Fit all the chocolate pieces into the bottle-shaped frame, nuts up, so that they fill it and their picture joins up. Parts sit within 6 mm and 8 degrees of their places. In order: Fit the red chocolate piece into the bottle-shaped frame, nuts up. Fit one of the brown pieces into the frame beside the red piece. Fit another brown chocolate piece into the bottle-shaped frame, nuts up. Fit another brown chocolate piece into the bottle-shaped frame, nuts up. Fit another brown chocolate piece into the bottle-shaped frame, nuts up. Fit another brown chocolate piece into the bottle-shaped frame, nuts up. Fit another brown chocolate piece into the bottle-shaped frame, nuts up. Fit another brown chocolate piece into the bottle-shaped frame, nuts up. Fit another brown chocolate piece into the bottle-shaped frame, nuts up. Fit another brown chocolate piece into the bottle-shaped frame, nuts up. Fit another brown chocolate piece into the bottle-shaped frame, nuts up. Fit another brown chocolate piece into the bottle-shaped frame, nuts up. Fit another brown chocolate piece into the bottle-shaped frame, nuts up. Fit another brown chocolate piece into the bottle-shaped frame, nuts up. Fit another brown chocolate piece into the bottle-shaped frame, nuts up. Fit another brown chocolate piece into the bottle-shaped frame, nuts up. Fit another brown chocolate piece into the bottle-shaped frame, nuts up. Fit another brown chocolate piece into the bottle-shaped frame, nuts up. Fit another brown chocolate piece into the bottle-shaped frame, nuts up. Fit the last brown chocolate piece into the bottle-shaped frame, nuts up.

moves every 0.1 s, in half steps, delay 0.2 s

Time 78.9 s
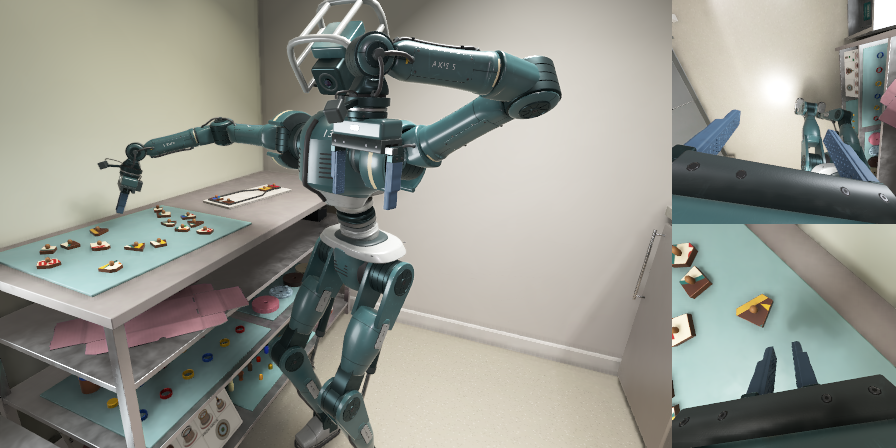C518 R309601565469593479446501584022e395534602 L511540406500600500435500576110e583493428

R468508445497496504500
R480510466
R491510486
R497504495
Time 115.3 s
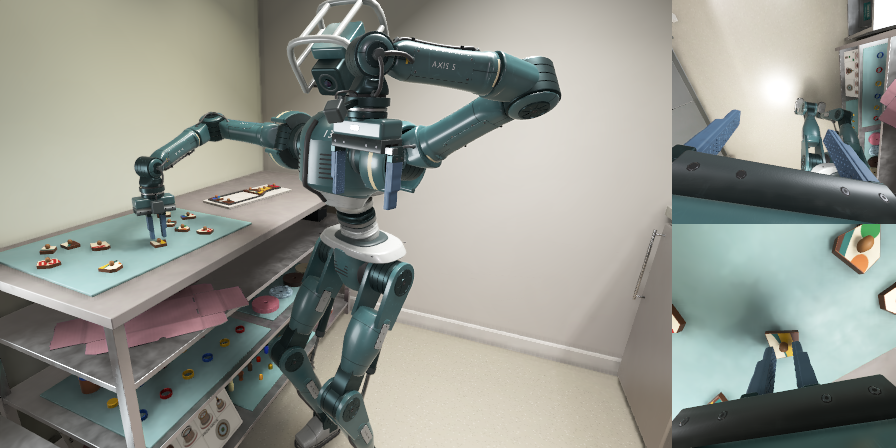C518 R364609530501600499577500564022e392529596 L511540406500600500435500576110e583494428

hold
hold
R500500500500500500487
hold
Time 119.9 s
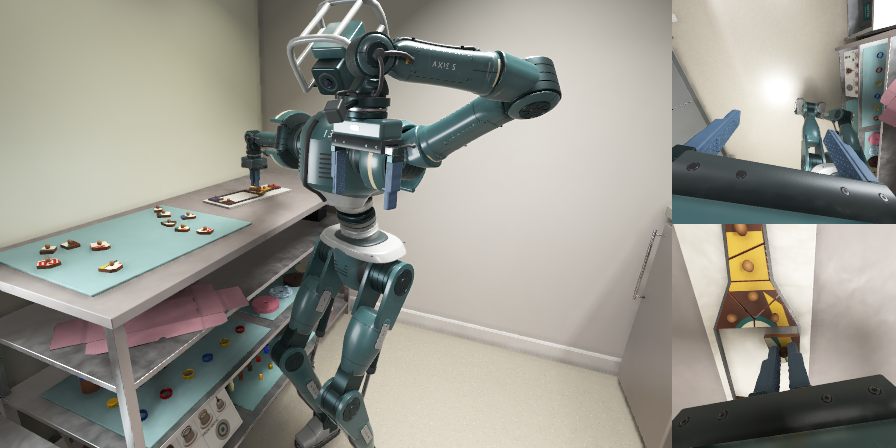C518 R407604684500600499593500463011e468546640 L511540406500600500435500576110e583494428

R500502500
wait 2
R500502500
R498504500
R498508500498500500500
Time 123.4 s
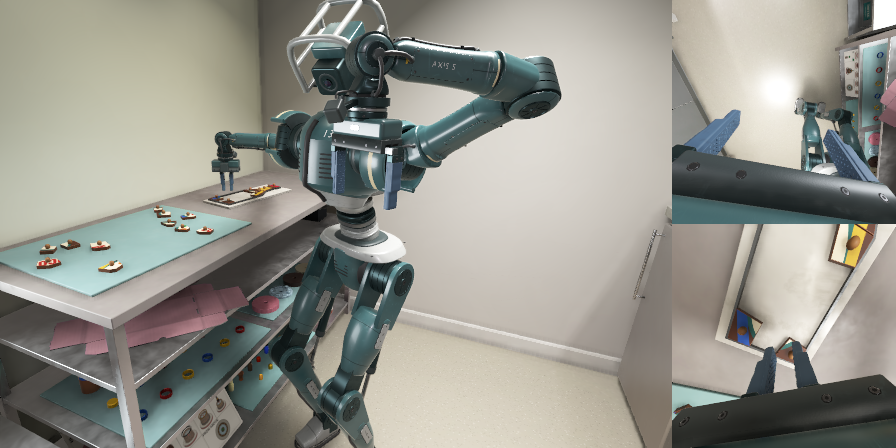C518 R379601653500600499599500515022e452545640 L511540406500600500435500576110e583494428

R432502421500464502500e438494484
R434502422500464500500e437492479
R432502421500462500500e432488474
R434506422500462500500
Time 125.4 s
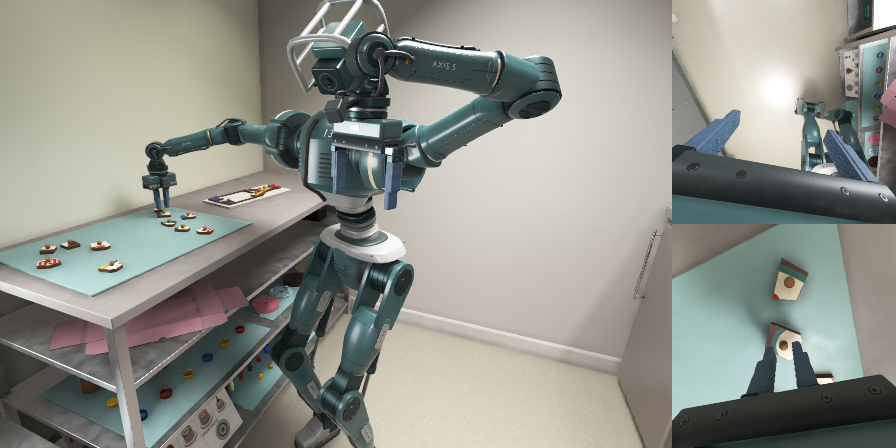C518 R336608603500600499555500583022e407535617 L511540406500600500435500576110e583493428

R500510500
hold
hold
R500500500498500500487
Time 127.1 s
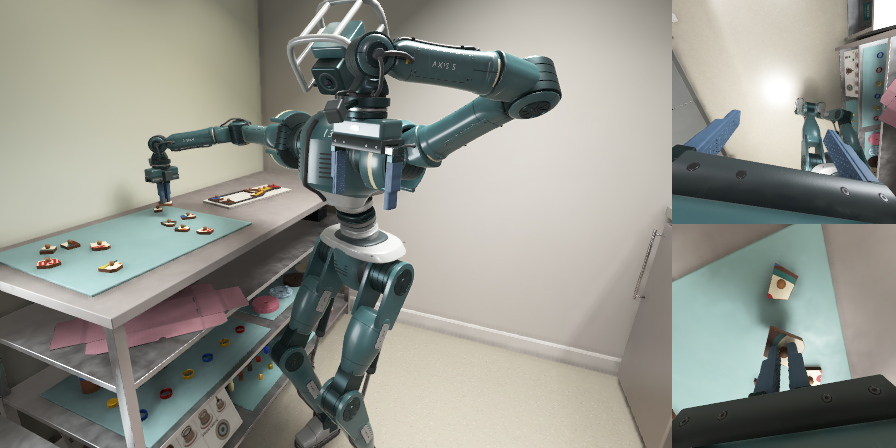C518 R339599608500600499551501586011e414536624 L511540406500600500435500576110e583494428

R566496589500476500500
R568498589500476500500
R566498589500476500500
R566502589500476500500e564512527
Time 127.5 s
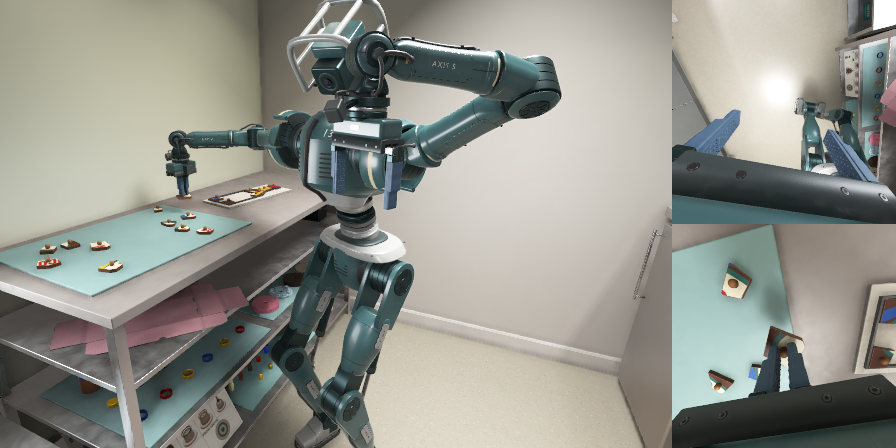C518 R353598626500600499536501593011e430542634 L511540406500600500435500576110e583493428

R566504589500476500500e565516521
R566506587500478500500e560512518
R558508577502480498500e553506512
R548508565502482498500
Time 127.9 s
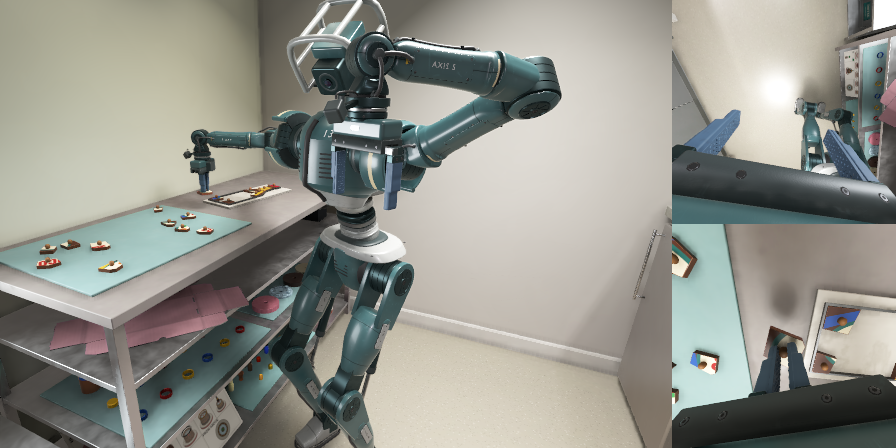C518 R368598644499600498519502598011e444545638 L511540406500600500435500576110e583493428

R532512543500488500500
R519518526500492500500
R508528512
R503534505
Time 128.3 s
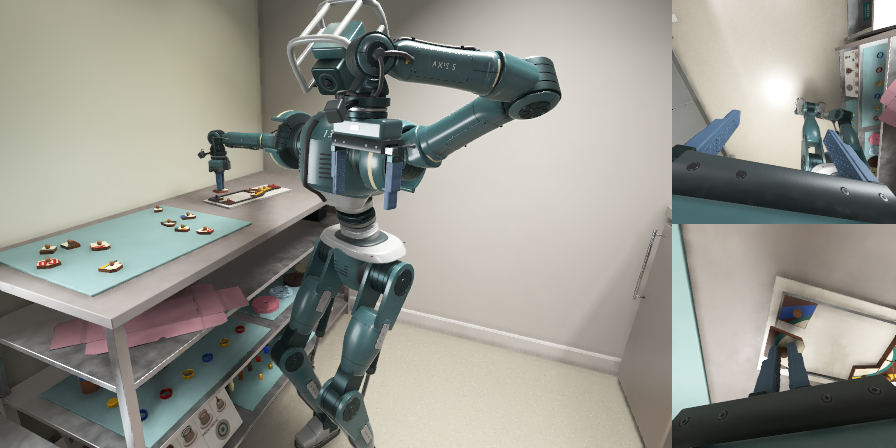C518 R377600656500600499508501600011e451546639 L512540406500600500435500576110e583494428

R500526500
hold
R500502498
R500500500
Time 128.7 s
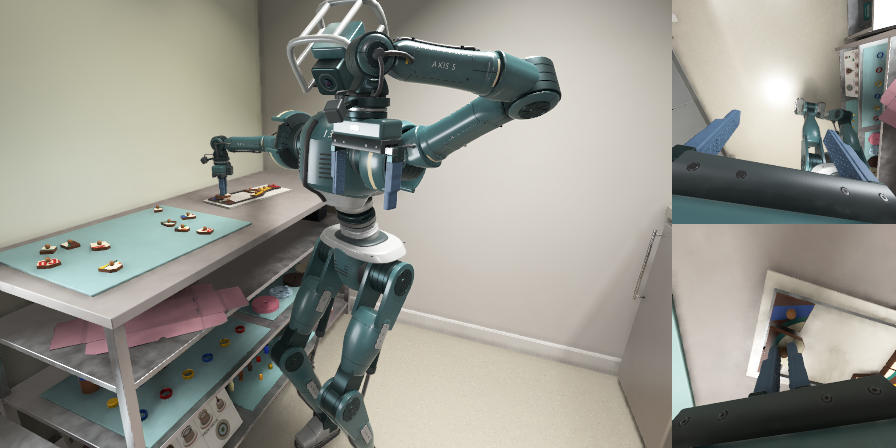C518 R378606657500600499507501600011e451547639 L511540406500600500435500576110e583494428

hold
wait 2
R500504500
R500508498
R500510498
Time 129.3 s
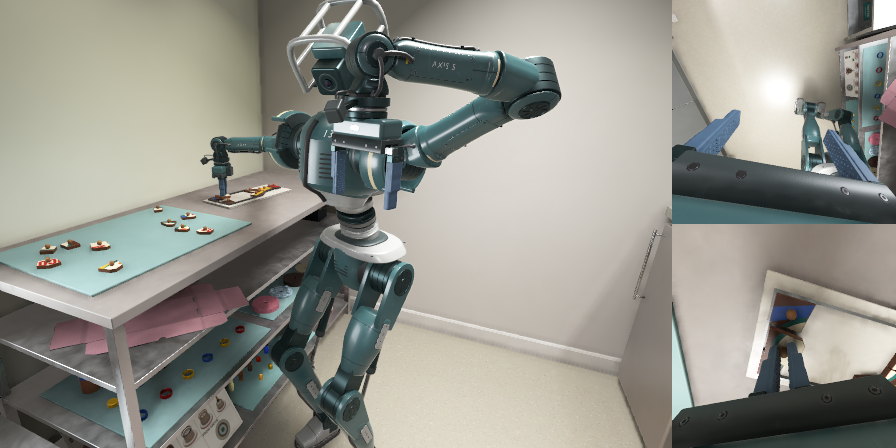C518 R378606657500600499507501600011e451547639 L511540406500600500435500576110e583494428

R500510500
R500510500e498512498
R500510500e498512498
R498510500
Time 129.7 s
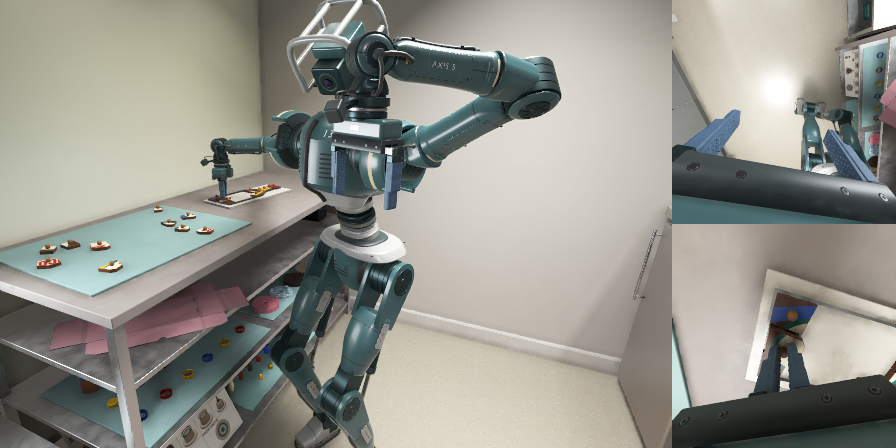C518 R378608657500600499507501600011e450548639 L511540406500600500435500576110e583494428

R498508500
R496506497
hold
R500502500
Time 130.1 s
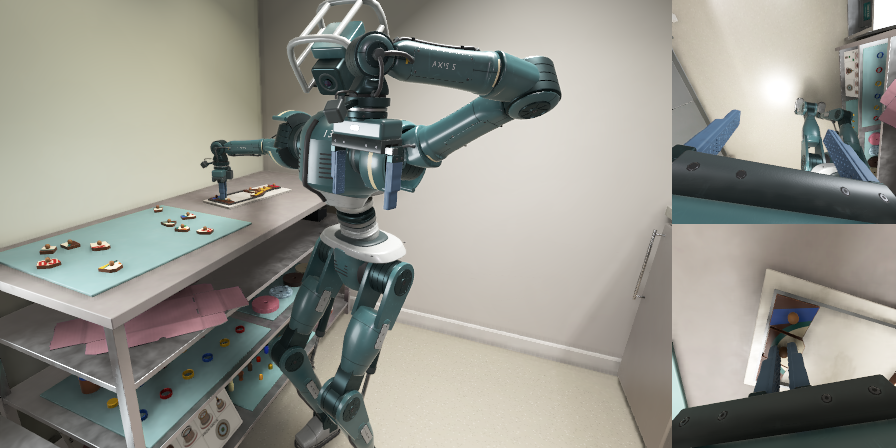C518 R377610657500600499507501600011e450549639 L511540406500600500435500576110e583494428

hold
hold
R500500500500500500511
hold
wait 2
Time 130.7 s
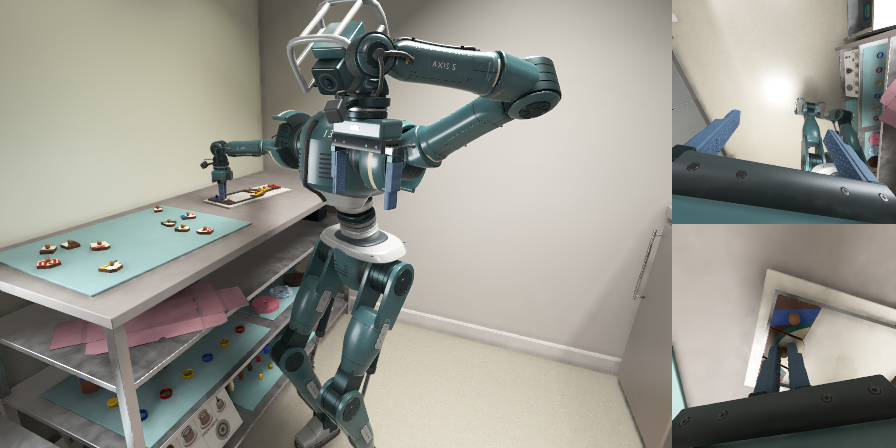C518 R377611657500600499507501600018e450549639 L511540406500600500435500576110e583494428

R500498500
R500486500
R498476498
R498468491500498498500
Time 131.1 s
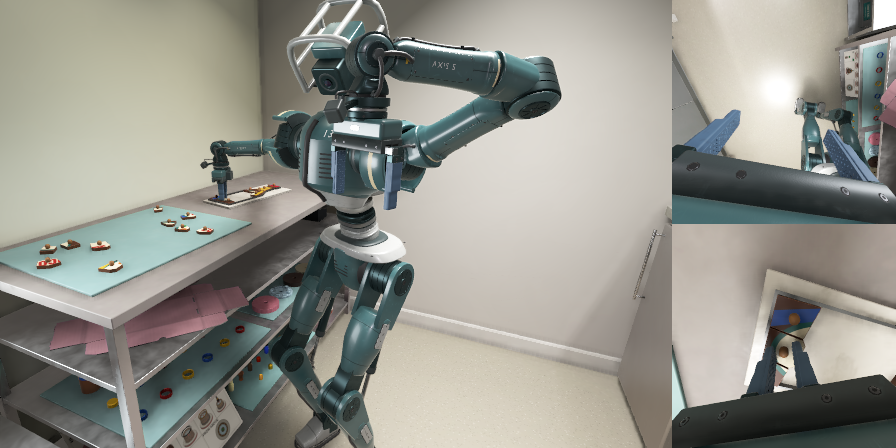C518 R377609657500600499507501600022e450548639 L511540406500600500435500576110e583494428

R494468480500492500500
R488474459500484500500
R482484437500478500500e492498498
R474488417500470500500e478502496
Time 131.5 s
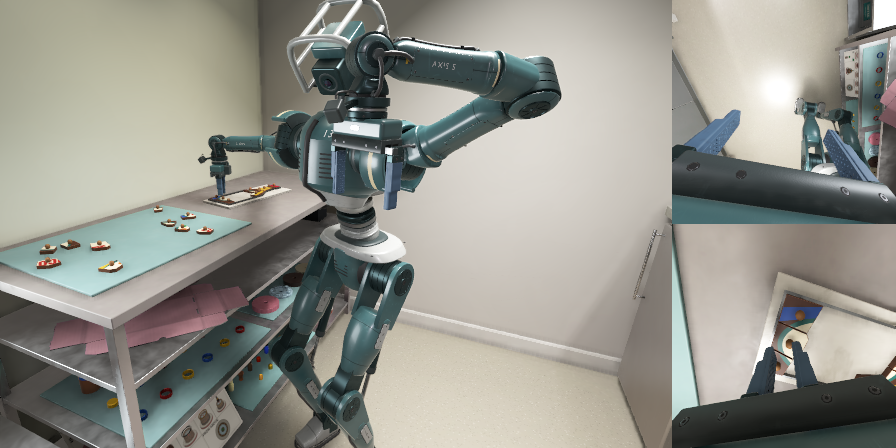C518 R376603652500600500501500600022e450546639 L511540406500600500435500576110e583494428

R471492409498466500500e473498495
R472494405498464500500e467492493
R472494405500464500500e463494491
R470496404500464500500e458494488
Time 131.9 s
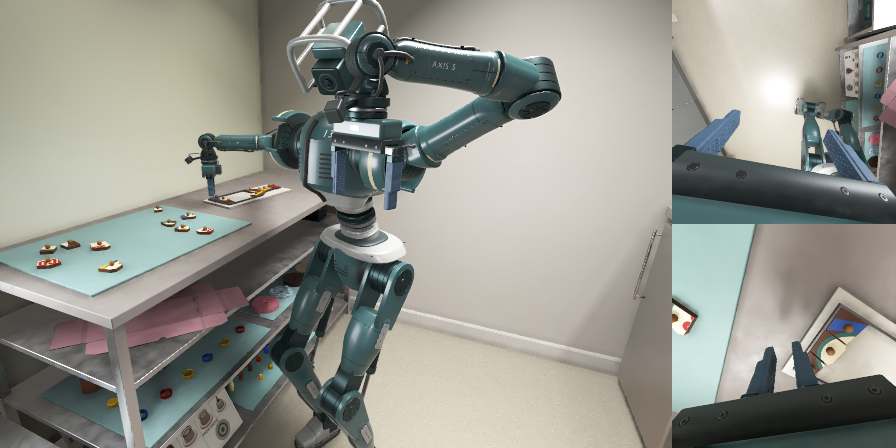C518 R370601634500600499477501597022e445545638 L511540406500600500435500576110e583494428

R470498404500464500500e452494484
R470500404498464500500
R472502405498466500500
R472504403500466500500
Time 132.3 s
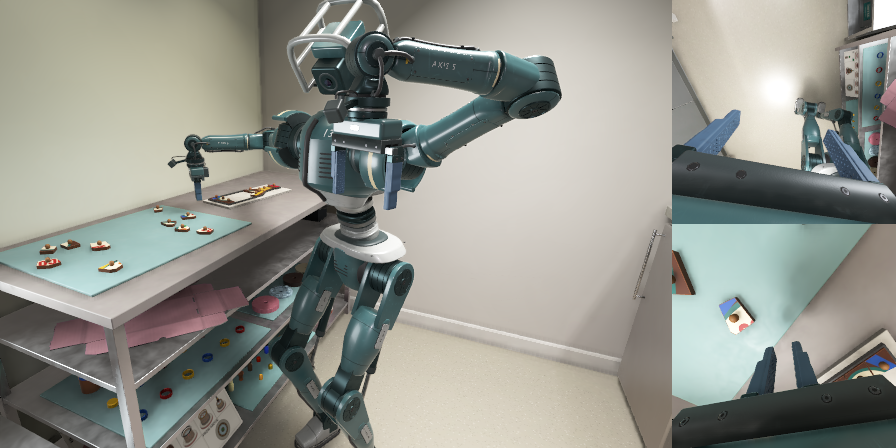C518 R363601613501600500452501588022e435544635 L511540406500600500435500576110e583493428

R472504405500464500500
R470506404498464500500
R472508407498466500500
R476510418500470502500
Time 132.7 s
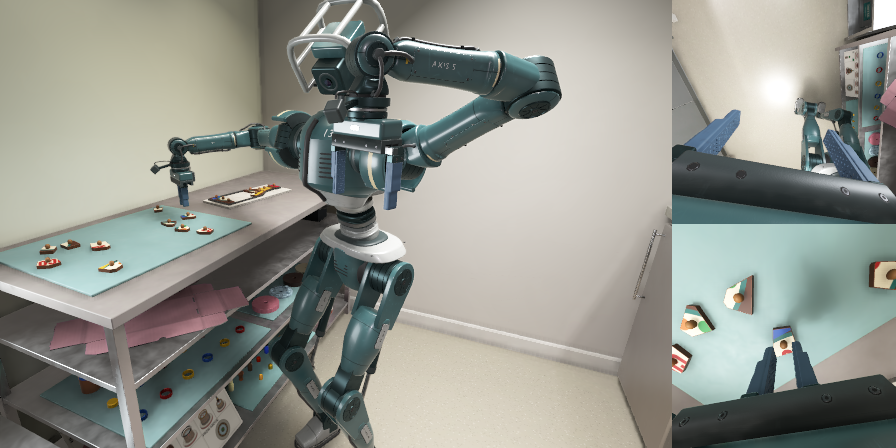C518 R357602593501600500431501572022e422539629 L511540406500600500435500576110e583493428

R480510435500476502500
R488512457498484500500
R493510476498490500500
R496506491
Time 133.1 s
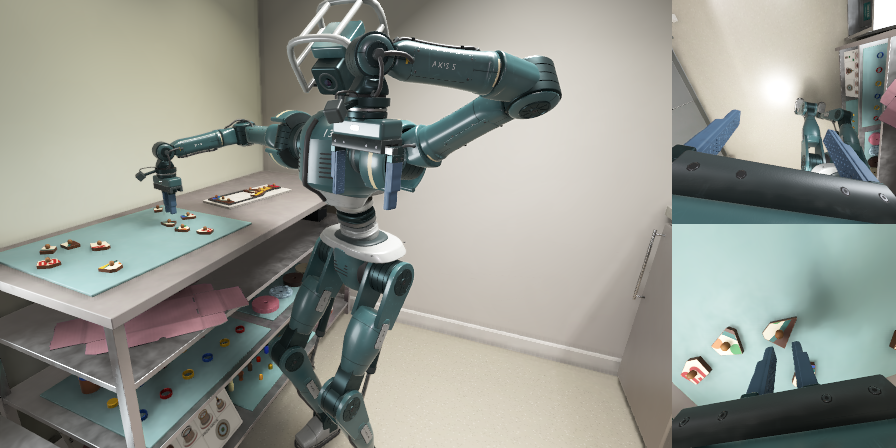C518 R352604579501600500419501559022e412535622 L511540406500600500435500576110e583493428

R498502498
hold
hold
R500510500
R500522500502500500500
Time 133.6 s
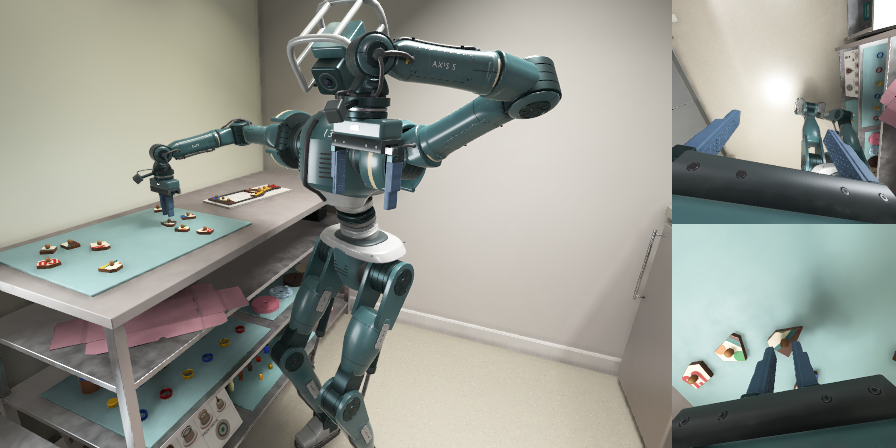C518 R352605577501600499418501557022e411535621 L511540406500600500435500576110e583493428

R500528500
R500526500
R500518500
R500508500
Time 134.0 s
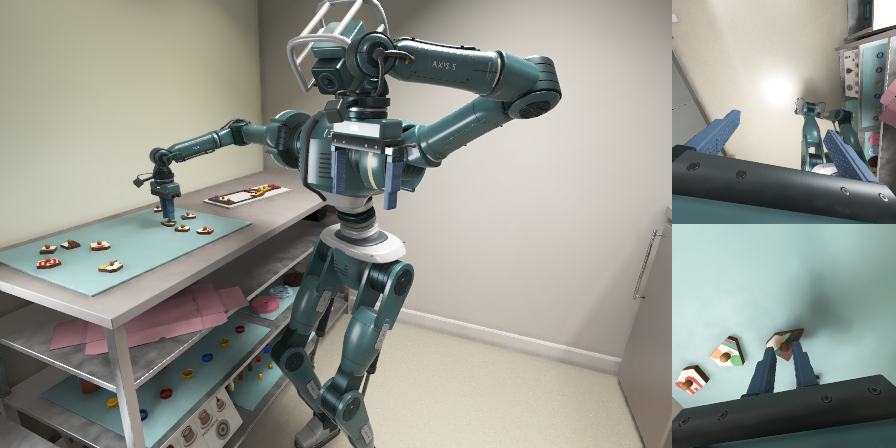C518 R352609577501600500418501557022e410535620 L511540406500600500435500576110e583493428

hold
hold
R500500500500500500488
hold
hold
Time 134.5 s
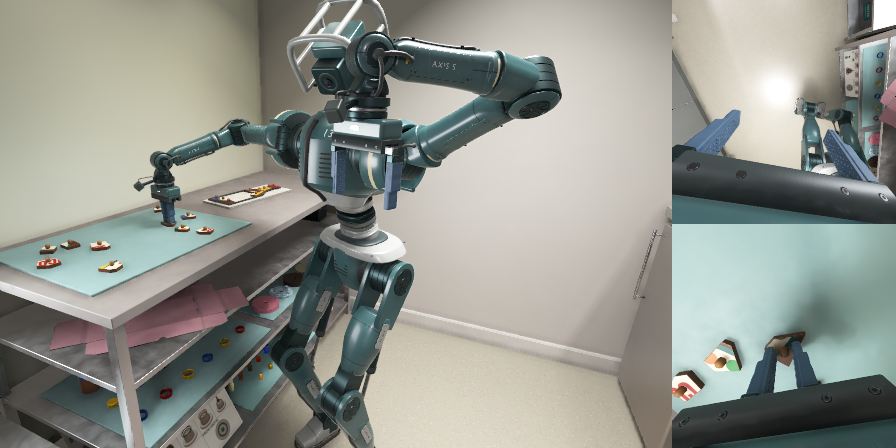C518 R352611577501600500418501557022e410535620 L511540406500600500435500576110e583493428

hold
R500500500500500500497
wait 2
R500482500
R500464500
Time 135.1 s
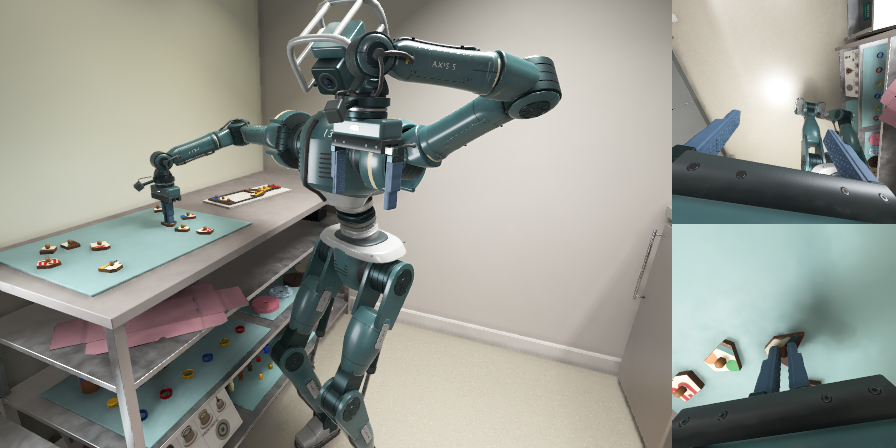C518 R352611577501600500418501557011e410535620 L511540406500600500435500576110e583493428

R502452502500502500500
R503450507500506500500
R507462518500516500500
R513478527500524500500e523512517
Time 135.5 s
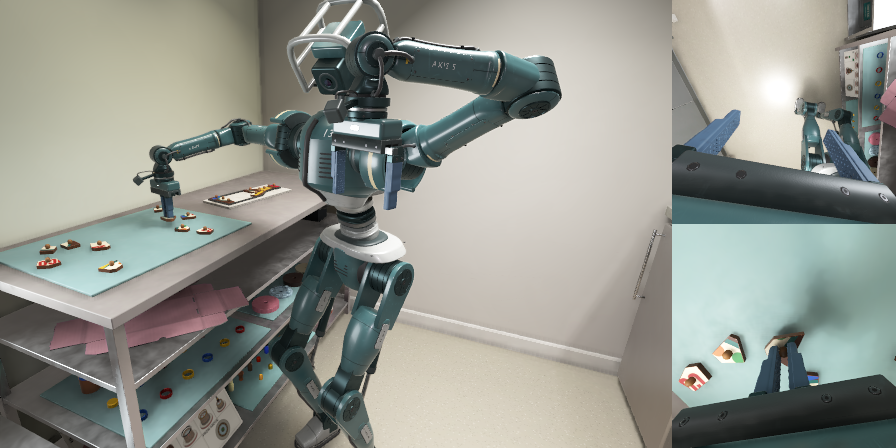C518 R352603578501600500418501558011e412535622 L511540406500600500435500576110e583493428

R517490536500530500500e528518522
R519494540500534500500e532518525
R520496543500538500500e532516523
R522496543500538498500
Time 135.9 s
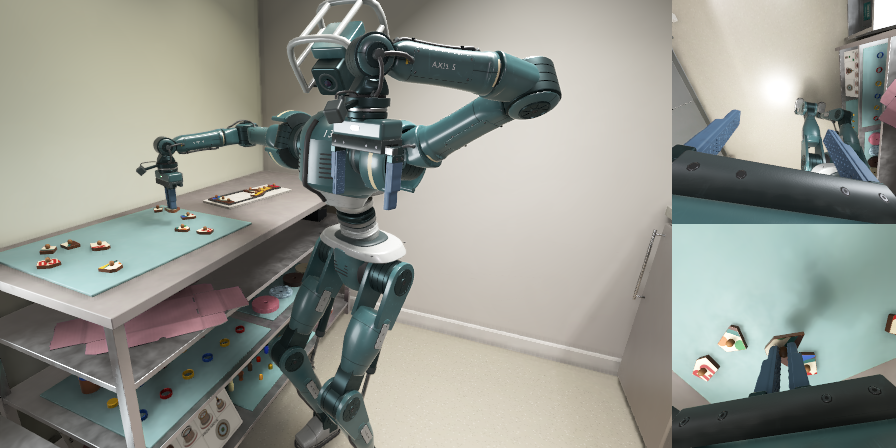C518 R355599584500600500431501572011e418538627 L511540406500600500435500576110e583494428

R520496543500538500500
R520496543502538500500
R520496543502538500500
R520496543500538500500
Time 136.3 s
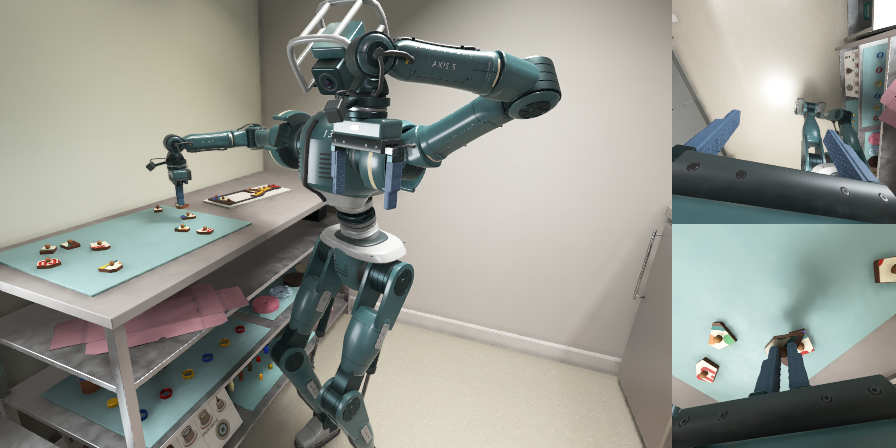C518 R359598593500600500454500589011e425541631 L511540406500600500435500576110e583494428

R520496543500536500500e532516514
R520498543500536498500
R520498543500538498500
R520498545500538500500
